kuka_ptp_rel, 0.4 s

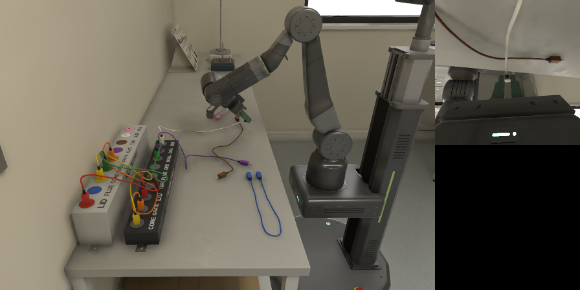R joints 2 28 94 -18 99 -22, 361 -141 60, -64 -29 -72, 41 -91 0, 13. Torso joints 253. Base. Camera 494 1053 567, -1 -89 -46, -100 1 0

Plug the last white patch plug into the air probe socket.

PTP_REL {A1 -1.34, A2 -2.64, A3 -7.97, A4 4.60, A5 0.09, A6 2.66}
GRIP(0.0)
